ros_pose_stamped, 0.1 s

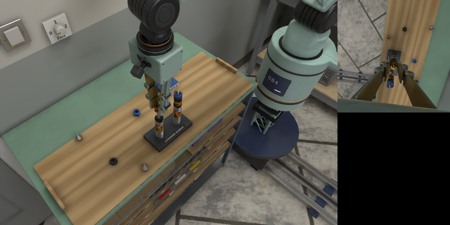R 810 -121 216, -1 0 -100, 2 -100 0, 28. Camera 1145 269 858, -42 -43 -80, -72 69 0
pose: {position: {x: 0.8104, y: -0.1214, z: 0.2164}, orientation: {x: 1.000, y: 0.012, z: -0.004, w: 0.002}}
gripper: {position: 0.0283}

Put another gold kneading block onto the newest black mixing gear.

pose: {position: {x: 0.8104, y: -0.1214, z: 0.1884}, orientation: {x: 1.000, y: 0.020, z: -0.001, w: -0.002}}
gripper: {position: 0.0206}
